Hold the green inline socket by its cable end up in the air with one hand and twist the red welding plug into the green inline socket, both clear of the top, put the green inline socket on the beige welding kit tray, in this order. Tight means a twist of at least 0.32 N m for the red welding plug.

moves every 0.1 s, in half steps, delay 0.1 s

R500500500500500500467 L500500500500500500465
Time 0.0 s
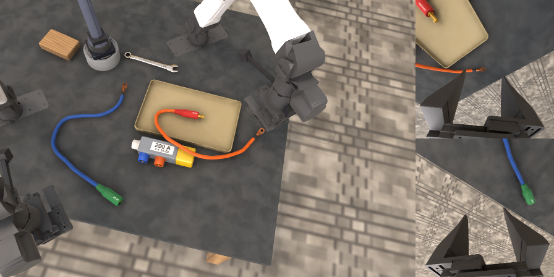C566 R420692289498600503588500548075 L550693362498600502587500549075

R504500501500498498500 L496500501500506498500
R511502504497496494500 L490500500502514498500
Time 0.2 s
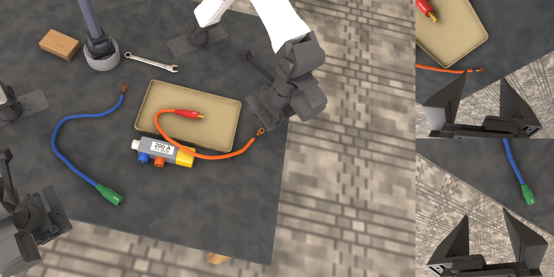C566 R421692289499600502587500549062 L550693362499600502587500548059

R514504508494496491500 L482500501503524495500
R518504511492494489500 L474502501505534495500
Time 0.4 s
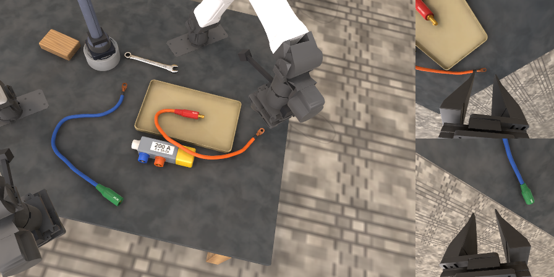C566 R422692290501600501587499549042 L549694362500600503590499544040

R525504512489492488500 L466504505507544495500
R529504515489492484500 L460504506509552494500
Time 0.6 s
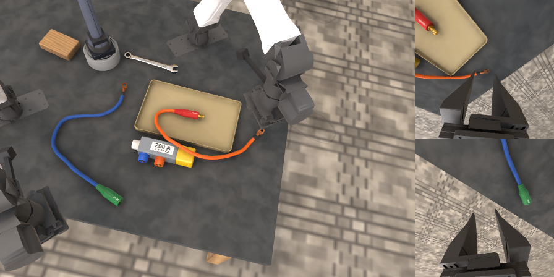C566 R423693291504600499586497551042 L546694362502600505595497532040

R530506517488490482500 L456504504509558494500
R532508516488490482500 L454504505509560494500
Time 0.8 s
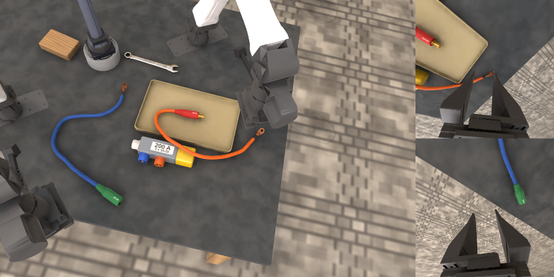C566 R426694292510599495584494554042 L542695363505600508599494513040

R532510518486490482500 L454504507509560494500
R532508520486490482500 L456504506511560494500
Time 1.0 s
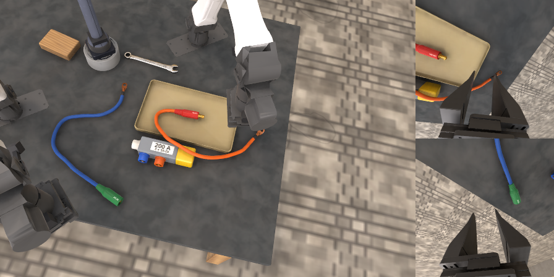C566 R430695294516598492582491557042 L537695363508599509599493492040

R532508520488490482500 L456504504511560494500
R532508518488490482500 L458504504511560494500
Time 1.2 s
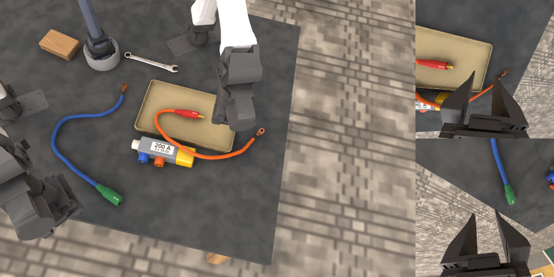C566 R433696296522597488579489560042 L533696363512599511595492471040

R532508518488490480500 L456502504509560494500
R530506521488490480500 L454502505509560494500
